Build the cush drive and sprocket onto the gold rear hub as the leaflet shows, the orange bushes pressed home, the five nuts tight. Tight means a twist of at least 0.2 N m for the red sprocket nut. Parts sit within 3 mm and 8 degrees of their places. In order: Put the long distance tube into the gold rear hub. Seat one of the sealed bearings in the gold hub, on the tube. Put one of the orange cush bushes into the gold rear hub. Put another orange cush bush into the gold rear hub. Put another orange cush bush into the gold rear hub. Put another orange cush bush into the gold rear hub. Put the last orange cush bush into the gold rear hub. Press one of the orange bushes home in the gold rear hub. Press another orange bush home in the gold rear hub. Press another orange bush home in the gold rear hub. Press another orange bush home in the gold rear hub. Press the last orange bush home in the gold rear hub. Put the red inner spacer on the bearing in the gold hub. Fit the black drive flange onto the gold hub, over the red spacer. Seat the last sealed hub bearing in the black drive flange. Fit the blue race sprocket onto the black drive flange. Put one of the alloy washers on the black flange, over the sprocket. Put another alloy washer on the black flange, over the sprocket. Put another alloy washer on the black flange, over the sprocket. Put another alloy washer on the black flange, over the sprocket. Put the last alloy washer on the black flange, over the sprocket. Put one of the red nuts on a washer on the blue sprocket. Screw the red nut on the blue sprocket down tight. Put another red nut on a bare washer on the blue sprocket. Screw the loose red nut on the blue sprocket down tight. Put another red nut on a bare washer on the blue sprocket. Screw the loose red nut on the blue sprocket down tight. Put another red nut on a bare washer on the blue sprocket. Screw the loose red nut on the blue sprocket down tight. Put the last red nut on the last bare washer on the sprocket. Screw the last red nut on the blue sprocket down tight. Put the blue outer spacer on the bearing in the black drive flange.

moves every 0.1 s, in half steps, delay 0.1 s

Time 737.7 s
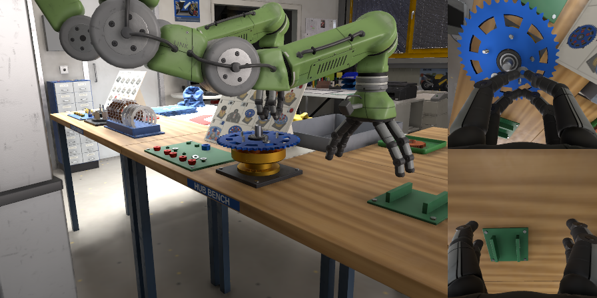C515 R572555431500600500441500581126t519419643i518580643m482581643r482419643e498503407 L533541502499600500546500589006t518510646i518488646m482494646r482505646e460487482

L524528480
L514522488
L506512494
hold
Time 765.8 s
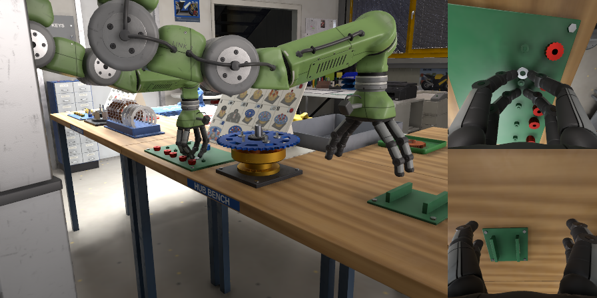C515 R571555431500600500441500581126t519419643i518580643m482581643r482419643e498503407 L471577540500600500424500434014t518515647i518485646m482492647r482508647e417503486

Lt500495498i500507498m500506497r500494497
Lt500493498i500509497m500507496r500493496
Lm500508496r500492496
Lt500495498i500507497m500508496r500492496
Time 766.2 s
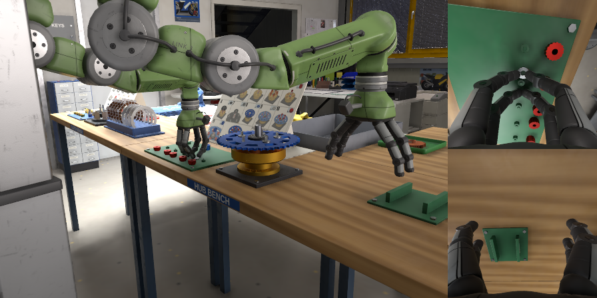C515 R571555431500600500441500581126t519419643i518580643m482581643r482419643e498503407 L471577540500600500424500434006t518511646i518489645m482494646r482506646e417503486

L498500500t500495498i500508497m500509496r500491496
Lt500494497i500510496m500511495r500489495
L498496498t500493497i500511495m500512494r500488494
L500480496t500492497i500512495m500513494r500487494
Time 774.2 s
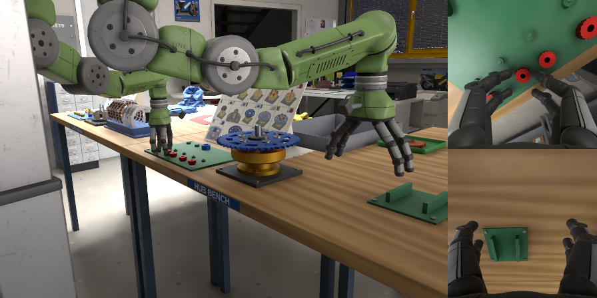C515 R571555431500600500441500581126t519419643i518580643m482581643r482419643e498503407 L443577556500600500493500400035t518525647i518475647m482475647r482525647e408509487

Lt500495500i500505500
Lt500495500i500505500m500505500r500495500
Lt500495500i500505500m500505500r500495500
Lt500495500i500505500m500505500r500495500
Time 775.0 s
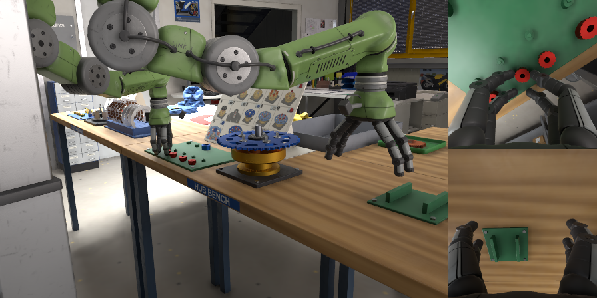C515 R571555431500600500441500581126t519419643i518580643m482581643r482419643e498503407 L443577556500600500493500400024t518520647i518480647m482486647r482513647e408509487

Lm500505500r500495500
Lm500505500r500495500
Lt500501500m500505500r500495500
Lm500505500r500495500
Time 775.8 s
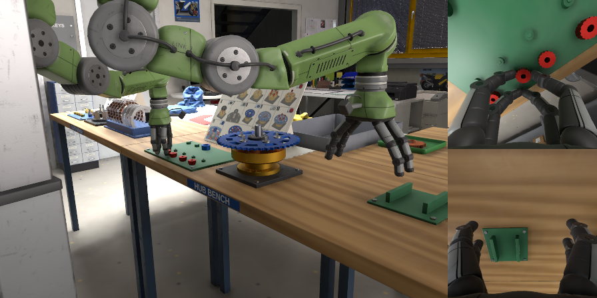C515 R571555431500600500441500581126t519419643i518580643m482581643r482419643e498503407 L443577556500600500493500400021t518519646i518483646m482494646r482505646e408509487

Li500517494
hold
hold
L504480494
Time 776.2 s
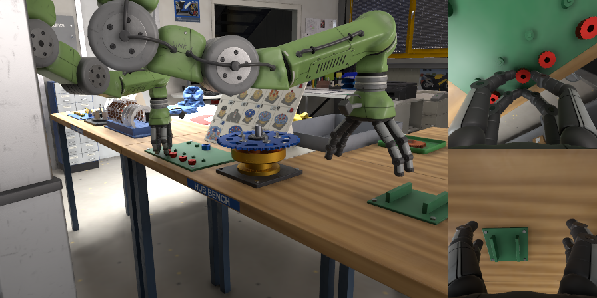C515 R571555431500600500441500581126t519419643i518580643m482581643r482419643e498503407 L443577556500600500493500400020t518519646i518483646m482494646r482505646e408509487

L514460488
L536448472500498500500
L558446453
L572450443
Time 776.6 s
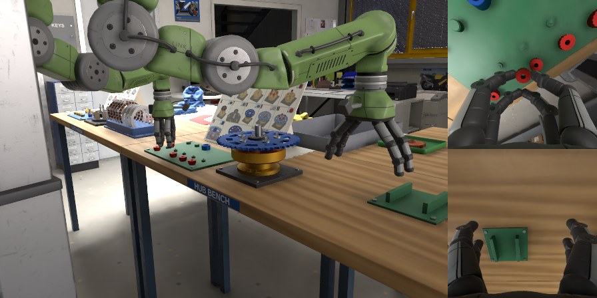C515 R571555431501600500441500581126t519419643i518580643m482581643r482419643e498503407 L450567550500600501494501400020t518519646i518483647m482494646r482505646e409505484

L577456441498498500500
L577462441
L577462441498498500500
L577462441500496498500
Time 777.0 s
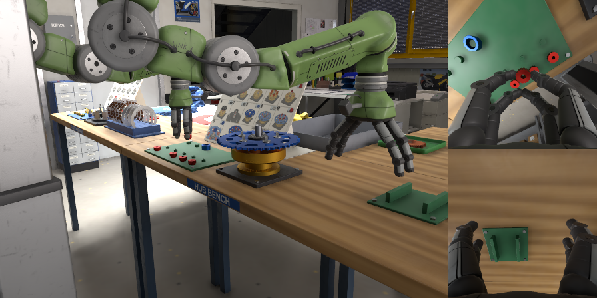C515 R571555431500600500441500581126t519419643i518580643m482581643r482419643e498503407 L467558537500600500495500400020t518519646i518483647m482494646r482505646e413500482

L577462439
L575462439498498500500
L575462441498498500500
L576466443
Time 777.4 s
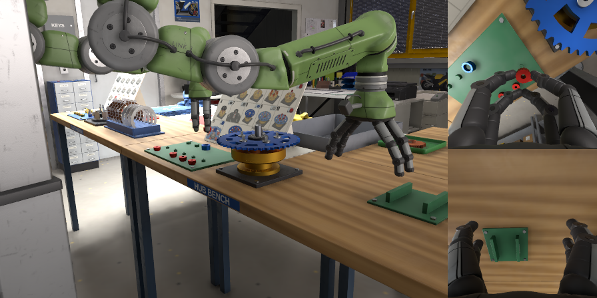C515 R571555431501600500441500581126t519419643i518580643m482581643r482419643e498503407 L484550524500600501497501400020t518519646i518483647m482494646r482505646e420494481

L574472443498498498500
L566482449
L558492455500498498500
L546498464
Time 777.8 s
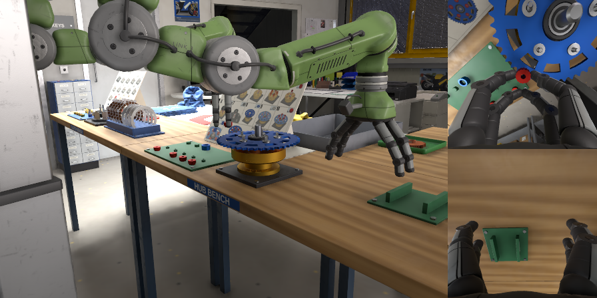C515 R571555431500600500441500581126t519419643i518580643m482581643r482419643e498503407 L499546513500600500499500400020t518519646i518483647m482494646r482505646e429490481

L536502470
L524502480
L514502488
L506502494
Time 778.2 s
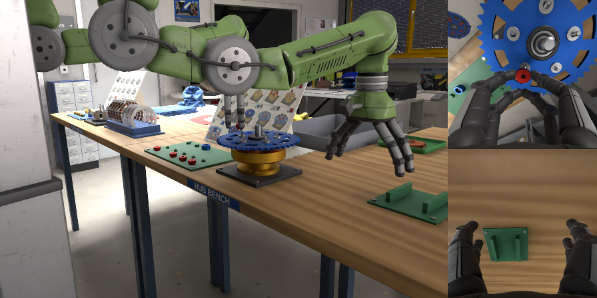C515 R571555431500600500441500581126t519419643i518580643m482581643r482419643e498503407 L506547508500600500499500400020t518519646i518483647m482494646r482505646e433489480

hold
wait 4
L496498500
hold
hold
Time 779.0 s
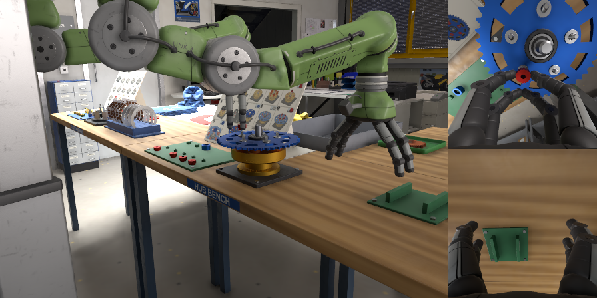C515 R571555431500600500441500581126t519419643i518580643m482581643r482419643e498503407 L506547508501600500499500400020t518519646i518483647m482494646r482505646e434490480

L496506500
L496514500
L496516500
L498514500500498500500
hold
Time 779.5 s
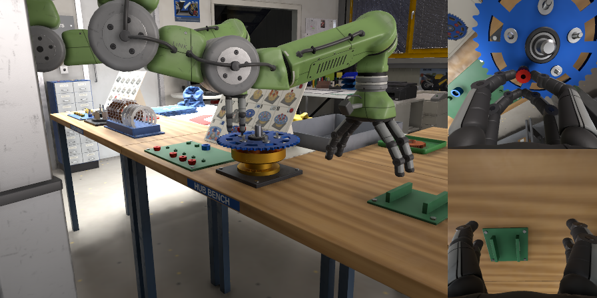C515 R571555431500600500441500581126t519419643i518580643m482581643r482419643e498503407 L506550508500600500499500400020t518519646i518483647m482494646r482505646e434491480

L496502500
hold
L496500500
Lt500491497i500512496m500511495r500489495
Lt500497499i500504499m500504499r500496499
Lt500501500i500499500m500499500r500501500
Lt500501500i500499500m500499500r500501500
Lt500502500i500498500m500498500r500502500
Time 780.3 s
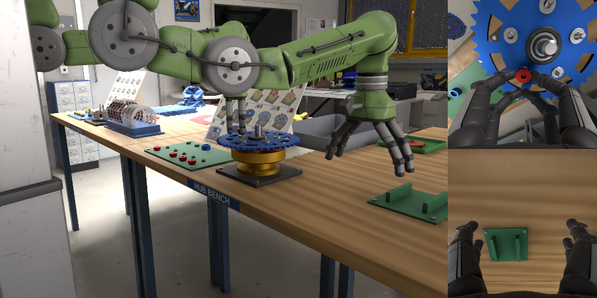C515 R571555431500600500441500581126t519419643i518580643m482581643r482419643e498503407 L506551508500600500499500400023t518521646i518481647m482493646r482507646e433491480

Lt500502500i500498500m500498500r500502500
Lt500505500i500495500m500494500r500506500
Li500497500m500488500r500512500
Lt500502500m500488500r500513500
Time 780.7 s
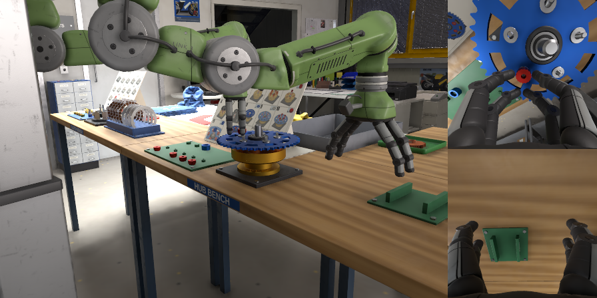C515 R571555431500600500441500581126t519419643i518580643m482581643r482419643e498503407 L506551508500600500499500400031t518525646i518478647m482487646r482512646e433491480

Lt500499500
L500498500t500497500
L508498500t500497500
L516498498m500499500
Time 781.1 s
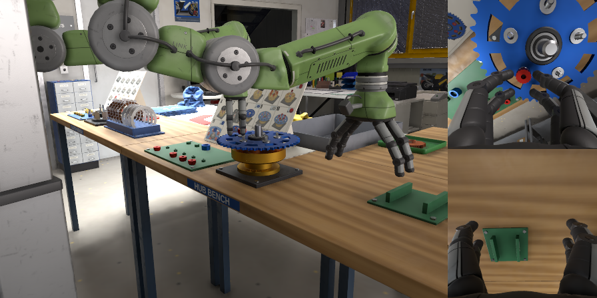C515 R571555431500600500441500581126t519419643i518580643m482581643r482419643e498503407 L507551508500600500499500400030t518523646i518478647m482479646r482521646e434491480

L516498498
L512498500t500498500i500504499m500502500r500498500
L506498500t500495500i500506499m500504500r500496500
Li500505500
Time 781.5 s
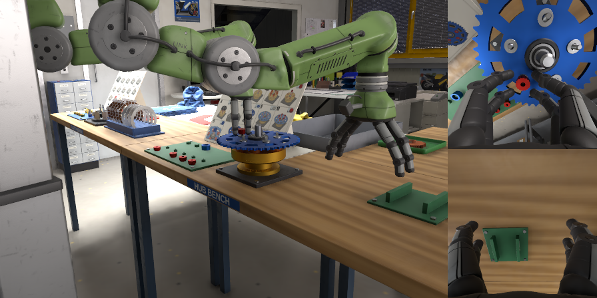C515 R571555431500600500441500581126t519419643i518580643m482581643r482419643e498503407 L510551508500600500499500400024t518521646i518480646m482480646r482520646e437490481

Lt500495500i500504500m500504500r500496500
Lt500495500i500504500m500504500r500496500
Li500505500m500504500r500496500
Lt500495500m500504500r500496500
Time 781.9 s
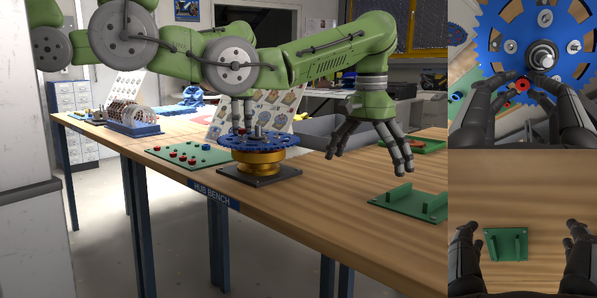C515 R571555431500600500441500581126t519419643i518580643m482581643r482419643e498503407 L510550508500600500499500400013t518514646i518485646m482485646r482516646e437490481

Lt500495500i500504500m500504500r500496500
Li500505500m500504500r500496500
Lt500495500i500505500m500504500r500496500
Lt500495500i500505500m500504500r500496500
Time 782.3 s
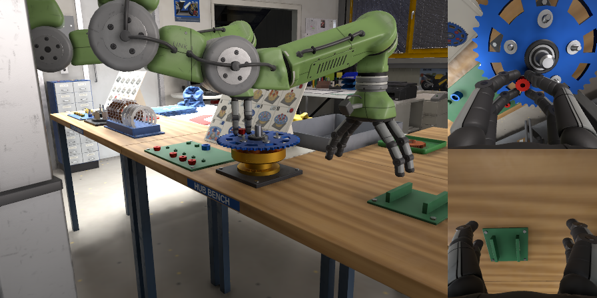C515 R571555431500600500441500581126t519419643i518580643m482581643r482419643e498503407 L510550508500600500499500400003t518509647i518490647m482489646r482511646e437490481

Lt500495500i500505500m500505500r500496500
L496498500500508500500m500505500r500496500
L496498500500546500500i500501500m500505500r500496500
L496500500500588500500t500496498i500506497m500504498r500496498
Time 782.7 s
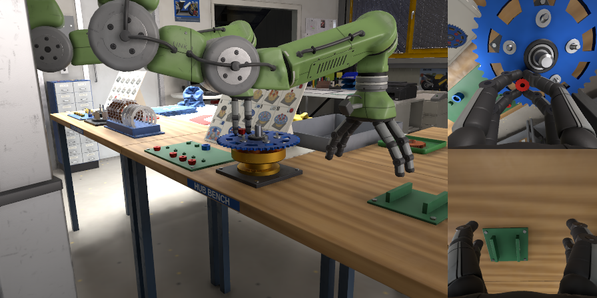C515 R571555431500600500441500581126t519419643i518580643m482581643r482419643e498503407 L510550508500600500485500401000t519506647i518492647m482493647r482508647e437491481

L496500500500608500500t500489495i500516493m500513494r500487494
L496498500500612500500t500483491i500524487m500521488r500478488
L496498500500610500500t500482491i500527485m500523487r500476487
L496498500500612500500r500477487
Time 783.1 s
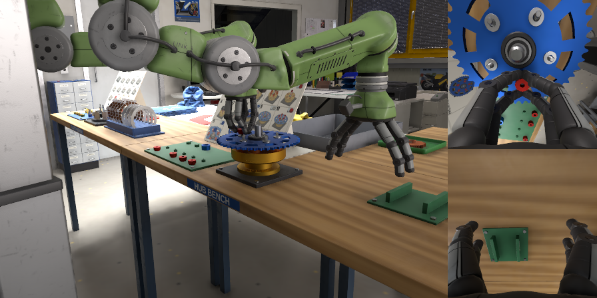C515 R571555431500600500441500581126t519419643i518580643m482581643r482419643e498503407 L510551508500600500418500443000t519503646i518493647m482495646r482506646e437494481

L496498500500612500500
L496498500498612500500
L496498500500612500500
L498498500500612500500
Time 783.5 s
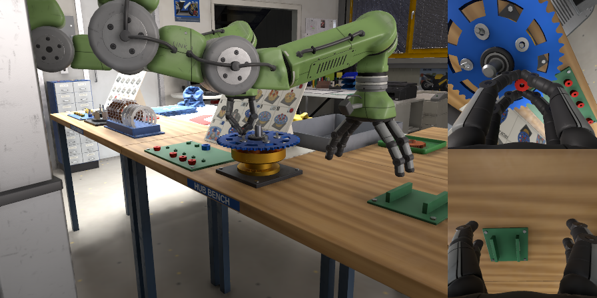C515 R571555431500600500441500581126t519419643i518580643m482581643r482419643e498503407 L510551508500600500403500523000t519503646i518493647m482495646r482506646e438497481

L496498500500612500500
L496498500500612500500
L496498500500612500500
L496498500500612500500
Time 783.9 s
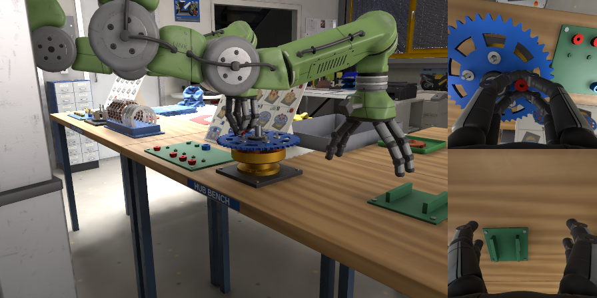C515 R571555431500600500441500581126t519419643i518580643m482581643r482419643e498503407 L510551508500600500451500587000t519503646i518493647m482495646r482506646e438500481

L496498498500612500500
L496498500500610500500
L496498500500612500500
L496498500500612500500
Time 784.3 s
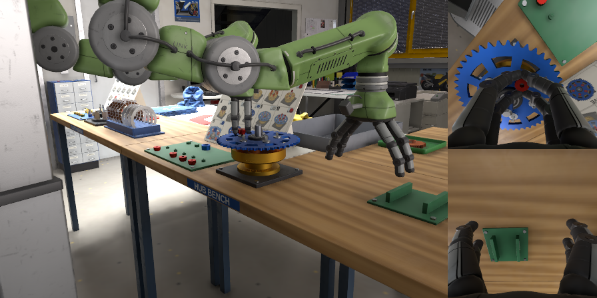C515 R571555431500600500441500581126t519419643i518580643m482581643r482419643e498503407 L510551508499600500532500595000t519503646i518493647m482495646r482506646e439504482

L496500500500612500500
L496498500500612500500
L494498500500612500500
L494500500500612498500
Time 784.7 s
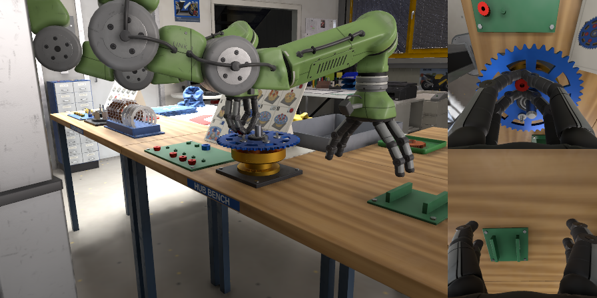C515 R571555431500600500441500581126t519419643i518580643m482581643r482419643e498503407 L510551508499600500592501540000t519503646i518493647m482496646r482506646e440507482

L496498500500612498500
L496498500500602500500t499484491
L496500500500564500500t499490494i500519490m500515492r500484492
L496498500500524500500t499501498i500505496m500502497r500497497
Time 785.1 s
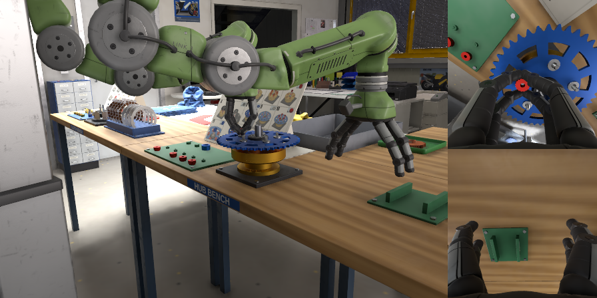C515 R571555431500600500441500581126t519419643i518580643m482581643r482419643e498503407 L510551508500600500596500473000t519503646i518493647m482496646r482506646e440510482

Lt500509500i500495499m500493500r500506500
L498498500i500493500m500492501r500507501
Lt500506501
hold
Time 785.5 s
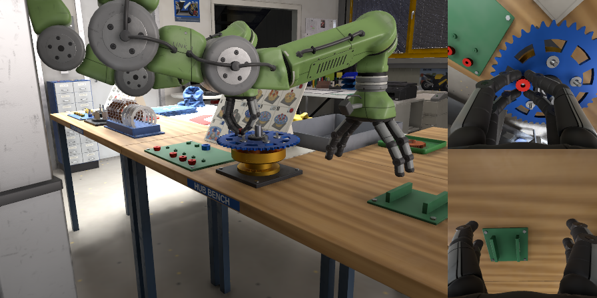C515 R571555431500600500441500581126t519419643i518580643m482581643r482419643e498503407 L510551508500600500596500471008t519512646i518488646m482489646r482512646e440509482

hold
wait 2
L496498500500450500500
L496498500500400500500
L496500500500382500500
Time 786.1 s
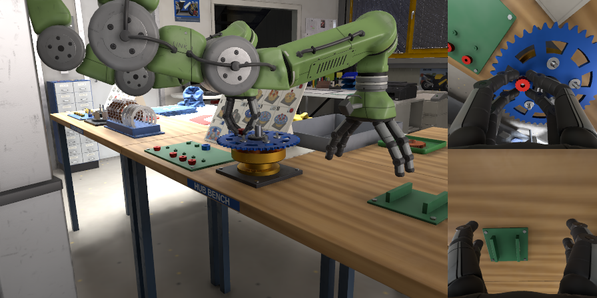C515 R571555431500600500441500581126t519419643i518580643m482581643r482419643e498503407 L510550508500600500600500496010t519513647i518487646m482487647r482513647e440508482

L498500500500382500500
L498498500500380500500
L496498500500380500500
L496498500500380500500
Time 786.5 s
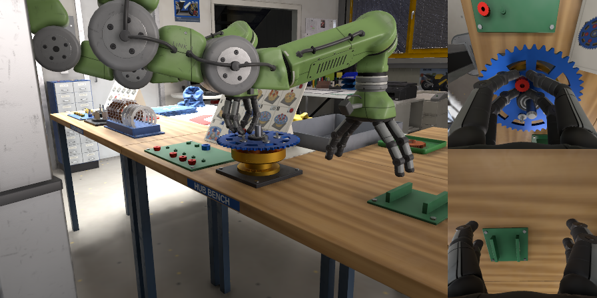C515 R571555431500600500441500581126t519419643i518580643m482581643r482419643e498503407 L510551508499600500566500575010t519513647i518487646m482487647r482513647e439503482

L496500500500380500500
L498498500500380500500e500488500
L498498500500380500500
L498498500500380500500
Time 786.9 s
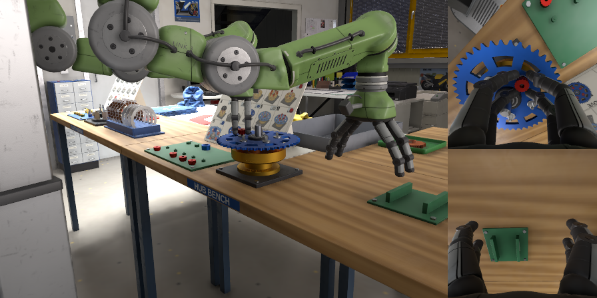C515 R571555431500600500441500581126t519419643i518580643m482581643r482419643e498503407 L510550508500600500483500598010t519513647i518487646m482487647r482513647e439500482

L496500500500380500500
L496498500500380500500
L498498500500380500500
L498498500500380500500
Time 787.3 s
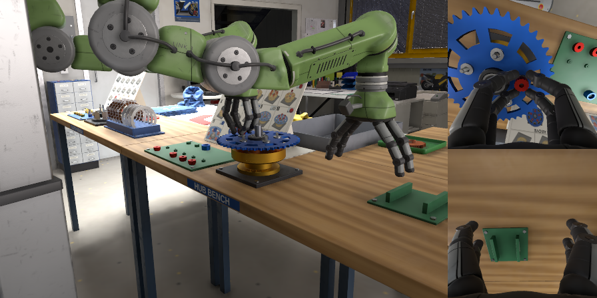C515 R571555431500600500441500581126t519419643i518580643m482581643r482419643e498503407 L510550508500600499412500548010t519513647i518487646m482488647r482513647e438495481

L496500498500380500500
L496500498500380500500e498488500
L498498500500380500500
L498496500502380500500
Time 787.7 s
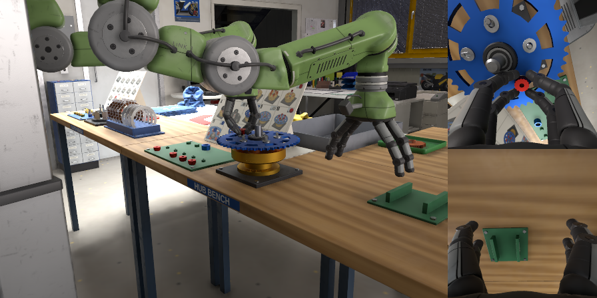C515 R571555431500600500441500581126t519419643i518580643m482581643r482419643e498503407 L510551508500600499408500461010t519513647i518487646m482487647r482513647e438492481

L498498500500380500500
L496500500500380498500
L496498500500380498500
L496498500500380500500
